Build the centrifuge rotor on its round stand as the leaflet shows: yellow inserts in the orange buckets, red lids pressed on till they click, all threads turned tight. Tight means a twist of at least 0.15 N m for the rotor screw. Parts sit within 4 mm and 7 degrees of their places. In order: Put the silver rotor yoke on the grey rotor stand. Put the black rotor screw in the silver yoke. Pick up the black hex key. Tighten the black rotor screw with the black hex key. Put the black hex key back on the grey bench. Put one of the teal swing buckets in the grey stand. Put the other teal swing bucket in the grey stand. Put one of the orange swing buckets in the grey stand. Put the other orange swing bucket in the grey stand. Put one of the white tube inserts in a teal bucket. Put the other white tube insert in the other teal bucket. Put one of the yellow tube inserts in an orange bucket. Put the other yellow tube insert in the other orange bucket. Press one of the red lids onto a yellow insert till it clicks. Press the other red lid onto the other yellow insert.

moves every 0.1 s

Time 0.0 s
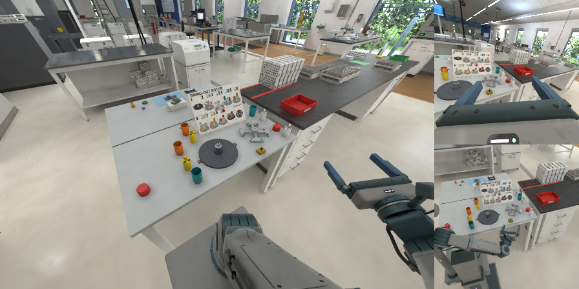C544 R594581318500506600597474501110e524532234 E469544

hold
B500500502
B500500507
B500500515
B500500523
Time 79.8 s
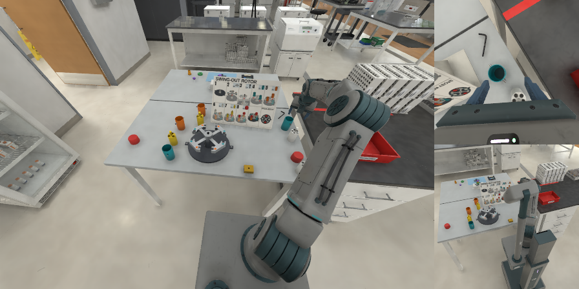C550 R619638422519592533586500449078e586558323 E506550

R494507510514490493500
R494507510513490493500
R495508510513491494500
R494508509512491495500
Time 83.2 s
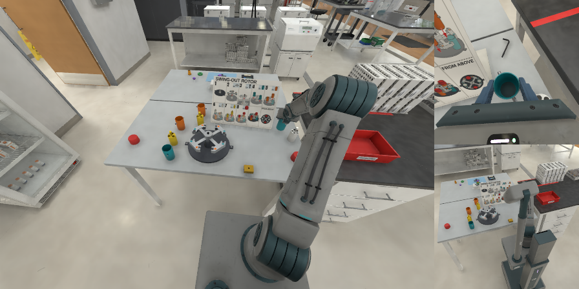C550 R602646421524576560593500463053e567546322 E506550

R456491471
R456491471499502500500
R455491472499502500500
R454491474499503500500
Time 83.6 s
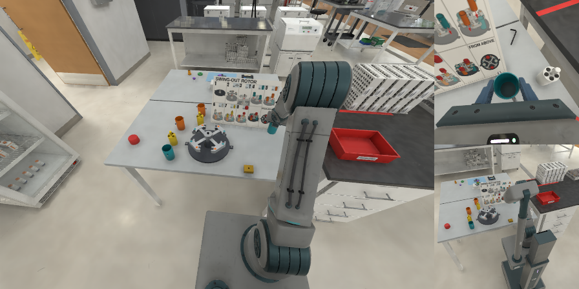C550 R583642409526577559592500460053e545536316 E506550

R453491475
R452490476500502500500
R452490478500502499500
R451490480500503499500
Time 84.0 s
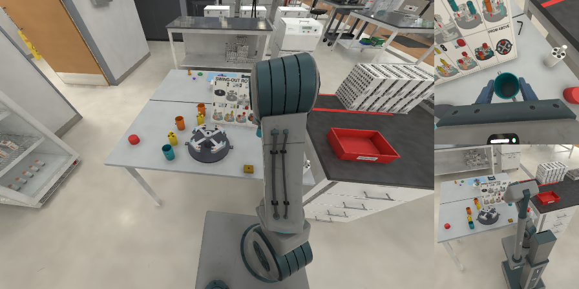C550 R564638399527577558590500457053e524532306 E506550

R450490482500503500500
R449490485500503500500
R449490488
R448490490500502500500
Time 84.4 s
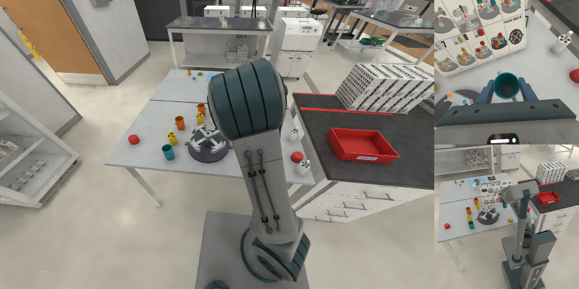C550 R542634392530577556588500453053e509531295 E506550

R449490492500503500500e473503478
R451490492500503500500
R454492493500503500500
R465495495500503500500
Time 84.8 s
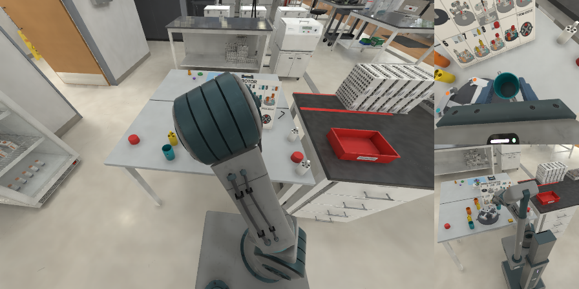C550 R522630389532577555586500449053e500532287 E506550

R476498497
R488499498500501500500
R496499499
hold
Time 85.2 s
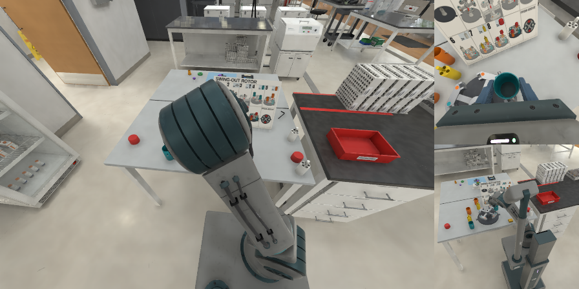C550 R515629388534577554585500448053e497533285 E506550

hold
hold
R494503503
R488508507499500500500
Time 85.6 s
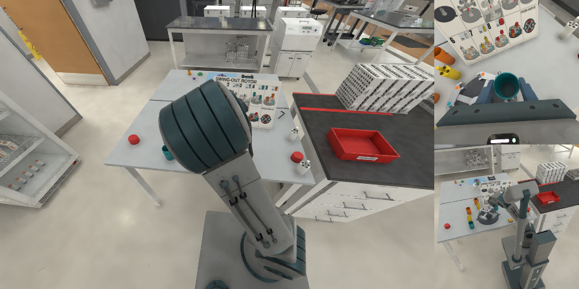C550 R515630389534577554585500448053e496534286 E506550

R490512506
R496515503
R500520500
R500525499
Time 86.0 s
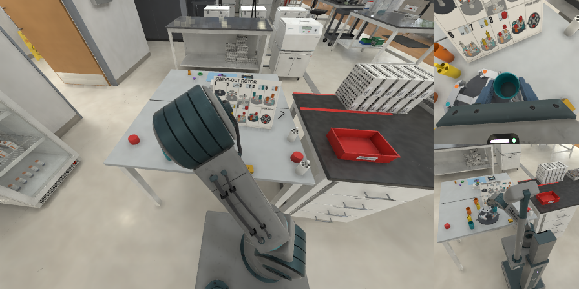C550 R512637391534577554585499448053e492538290 E506550

R500529500
R500530500
R500525500
R500518499
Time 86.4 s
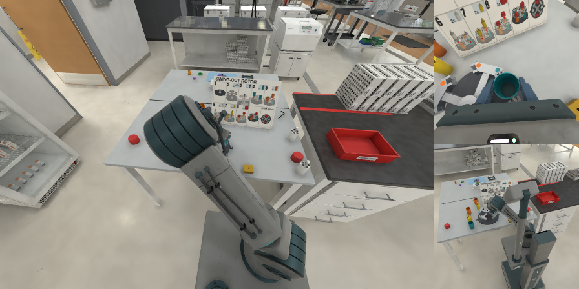C550 R512648390534577554585499448053e485544294 E506550

R501513499
R501511499
R500507499
hold
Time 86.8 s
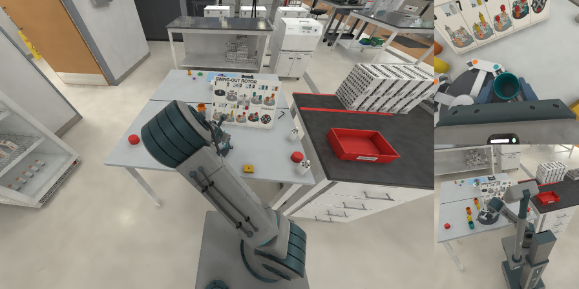C550 R512652391534577554585499447053e483547296 E506550

hold
R500503500500500500513
hold
hold
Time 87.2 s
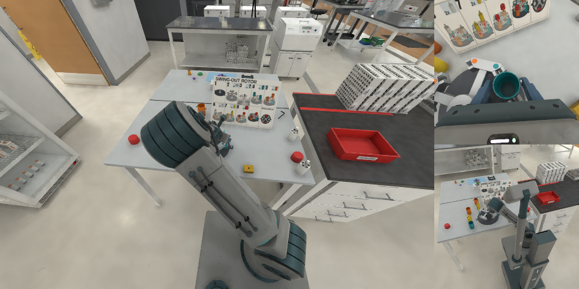C550 R512653390534577554585499447066e482548296 E506550

hold
hold
hold
R499491500500498500500
R498480500500496500500
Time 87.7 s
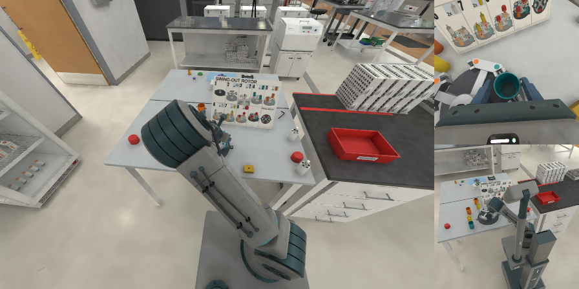C550 R512651390533577554586499449066e483547295 E506550

R494467499500491500500
R488461498500486500500e528471481
R479466497500483500500e527475481
R472477496500481500500e522482485
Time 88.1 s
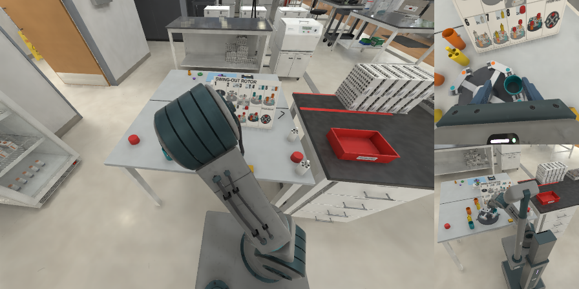C550 R505637390521577560595499468066e493536288 E506550

R466491495500481500500e514489490
R462499493500481500500
R457504491500481500500
R453506489500481500512
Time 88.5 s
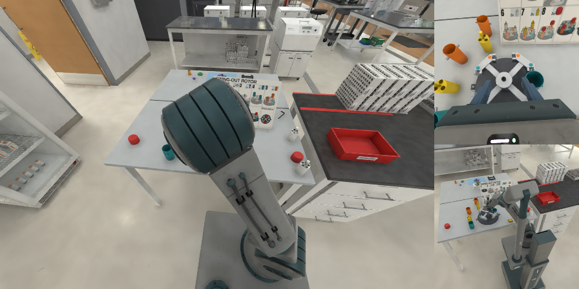C550 R488637387503577563600499496066e497533285 E506550

R449506486500481501500
R446506483500481501500
R445506481500482500500
R445506480500483500500
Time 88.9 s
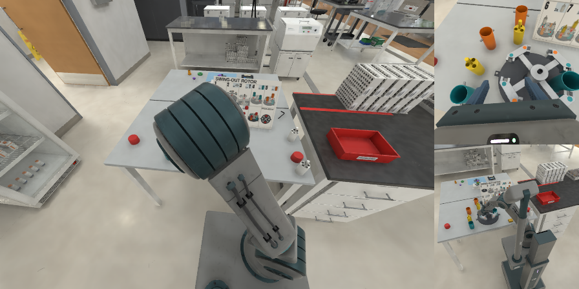C550 R465639380486577562597499522078e495533283 E506550

R446505480500484501500
R447505480500485501500
R448506480500486500500
R451506481500486500500
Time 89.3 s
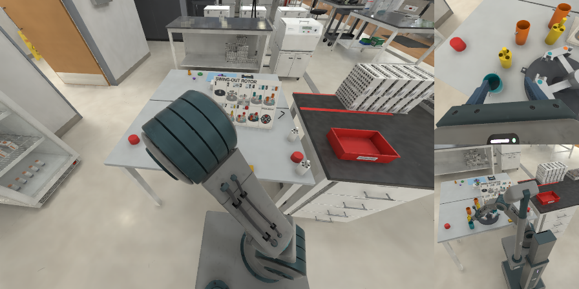C550 R443641371473577558590499543078e492535283 E506550

R463505485500489501500
R476504490500492501500
R488503495
hold
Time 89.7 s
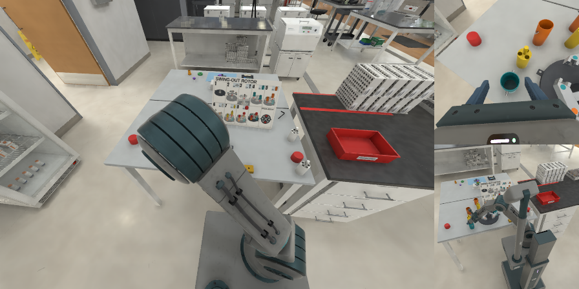C550 R434643368467577555586500551078e489537284 E506550

hold
hold
hold
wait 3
R501506503
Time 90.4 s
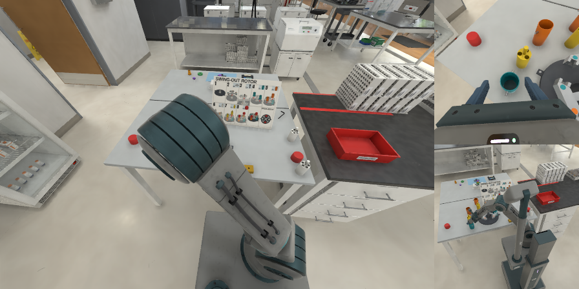C550 R434643368467577555586500551078e489537284 E506550

R501513507500501500500
R500521510500502500500
R499525510
R499523507
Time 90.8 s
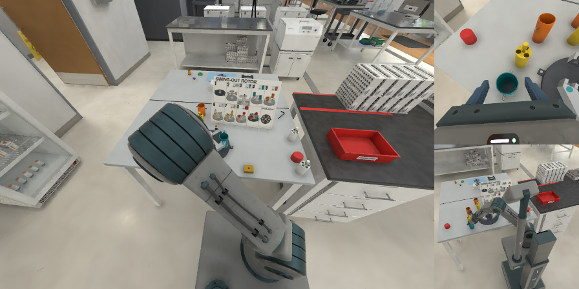C550 R434651372468577555587500550078e483543286 E506550

R498517505
R498509502
hold
hold
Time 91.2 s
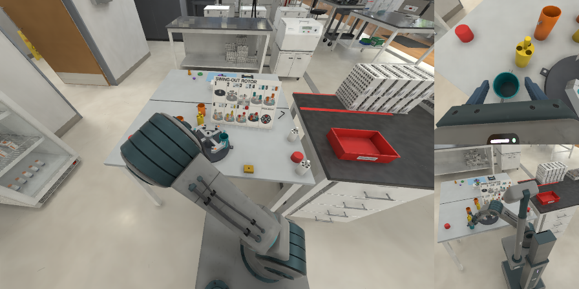C550 R434656373468577556587500550078e479547286 E506550

hold
R501500500
R501500500500501500460
R501500500500501500460
R500500500500500500460
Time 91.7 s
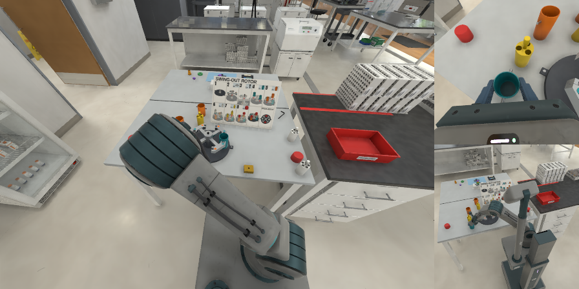C550 R434656373469577556587500549053e478547286 E506550

R500500500500500500460
R500498500500500500490
R500492500500501500490
R502483502500502500490
R509472506500504500500
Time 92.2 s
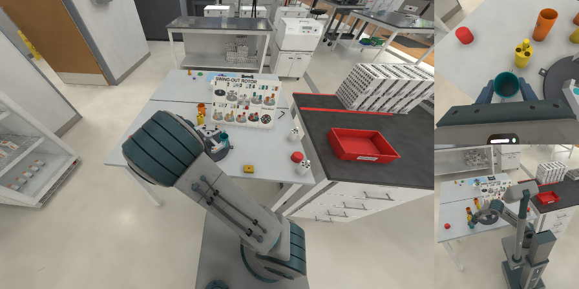C550 R434652373470577556588500548053e481545286 E506550

R516464511500506500500
R524463517500507501500
R531466522500506500500
R536470525500506500500e535484513
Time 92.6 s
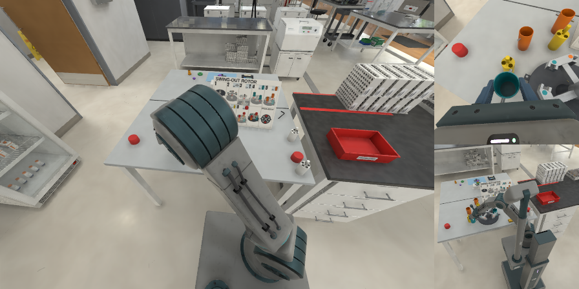C550 R443638379475577559592500540053e495536290 E506550

R537473527499506500500e532488512
R536479526499506500500e526492511
R534486524500507500500e520495510
R526497517500507500500e508499507
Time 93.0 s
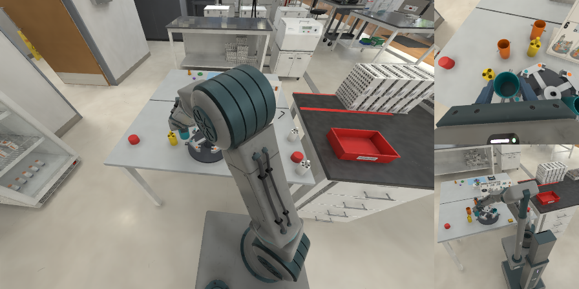C550 R458629390480577560595500531053e506532294 E506550

R515505510500506500500e497503504
R506506505e494503501
hold
hold
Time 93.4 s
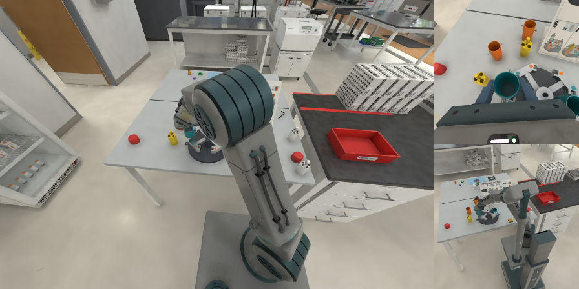C550 R462631393484577561597500526053e505533296 E506550

hold
hold
hold
R508501504
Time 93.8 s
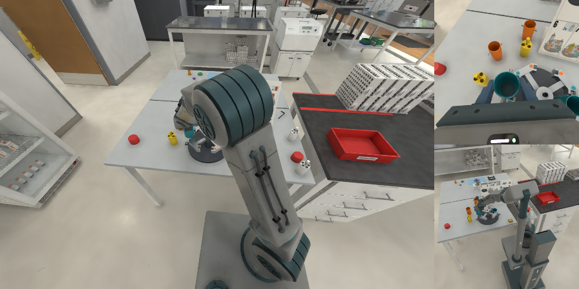C550 R462631393483577561597500526053e505533296 E506550

R514502508
R513507508
R507512504
R502519501
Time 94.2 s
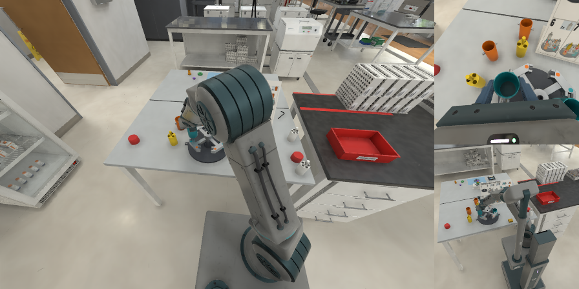C550 R467635396483577561597500526053e506534298 E506550

R501523500
R500528500
R500529500
R500525500
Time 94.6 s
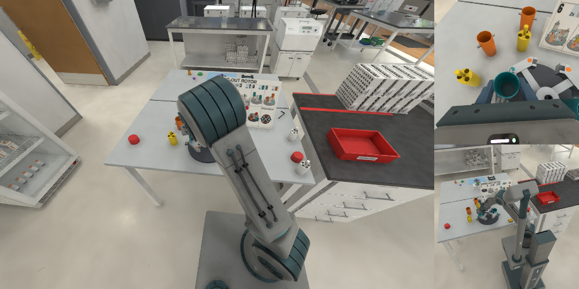C550 R467647396483578561597500526053e498539300 E506550

R500518499501499500500
R500513499
R500511499500500500500
R501508500
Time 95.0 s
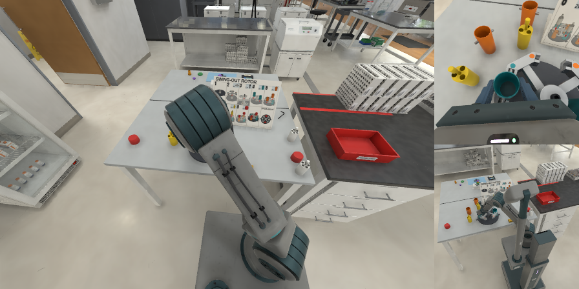C550 R467651396483577562597501526053e492543301 E506550

hold
hold
R501506500499502499500
R501505500500504499500
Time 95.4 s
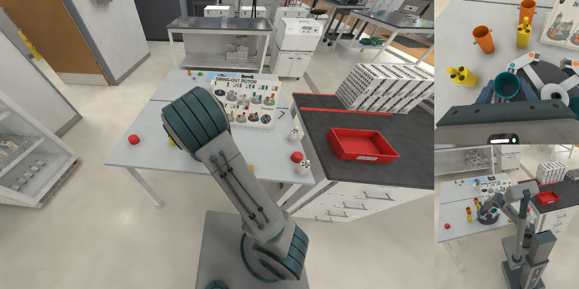C550 R467652396485577562597500523053e490543300 E506550

R501504500
R500501500
R501501500500501500500
hold
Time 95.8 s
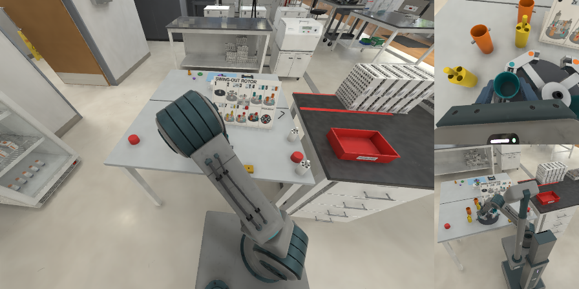C550 R467652396486577563598500521053e488545299 E506550

hold
R500501500500500500513
hold
hold
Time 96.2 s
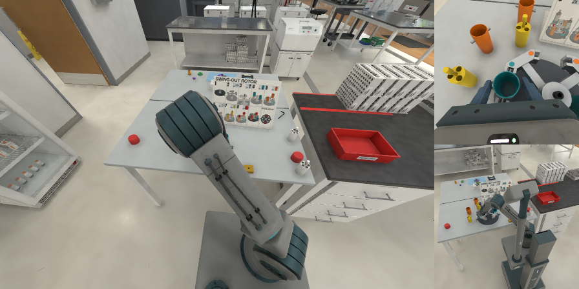C550 R467653396486577563598500521066e488545299 E506550

hold
hold
hold
R501491501
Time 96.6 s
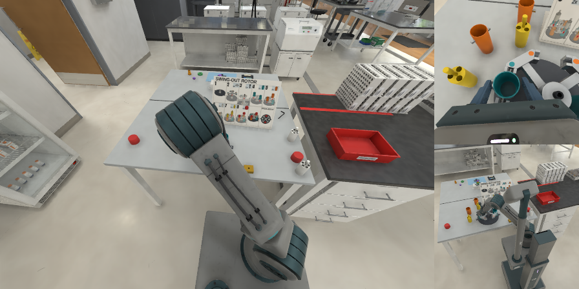C550 R467653396486577563598500521066e488545299 E506550

R501481504501500500500
R502470513503501501500
R502467524503501501500
R503473539503500501500
